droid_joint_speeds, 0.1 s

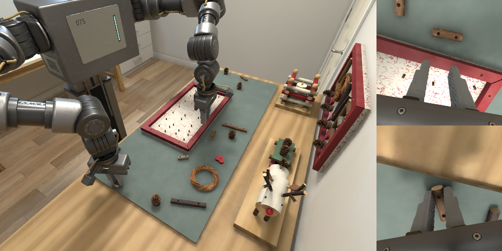R joints 96 40 -118 111 -66 -4 36, 471 -294 32, 0 0 -100, -84 -54 0, 15. L joints 101 8 -115 84 -67 11 -4, 570 91 92, 3 0 -100, 17 -99 0, 28. Torso joints 754. Base. Camera 886 -456 630, -44 59 -68, 81 59 0

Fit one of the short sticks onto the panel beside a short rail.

[0.35, -0.04, 0.11, 0.26, -0.21, 0.26, 0.39, 1.00, 0.01, 0.17, -0.23, -0.64, 0.02, 0.35, -0.67, 0.75, -0.009, 0.000, 0.000, 0.00]
